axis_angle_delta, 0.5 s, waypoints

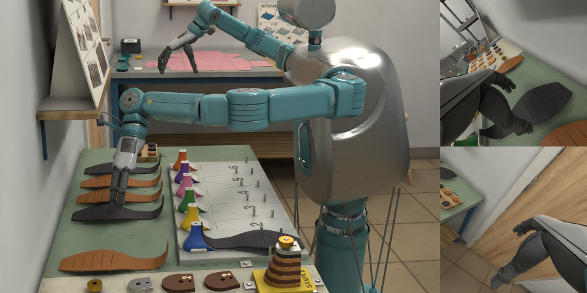R 503 -378 210, 0 0 -100, 100 0 0, 96, tips 15 -12 123, 24 105 124, 6 106 125. L 682 346 57, 16 0 -99, -3 -100 0, 80, tips 15 1 124, 24 -94 125, 7 -94 125. Base. Camera 600 1602 602, -12 -94 -32, -99 12 2

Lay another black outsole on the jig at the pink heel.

right position: 0.0 0.0 0.0; index: 0.0 0.0 0.0; middle: 0.0 0.0 0.0
left position: 0.1 -0.1 -4.2; rotation: 0.31 -0.06 0.95 1.6; thumb: 0.0 0.0 0.0; index: 0.0 0.0 0.0; middle: 0.0 0.0 0.0
base: 0.0 0.0 0.0
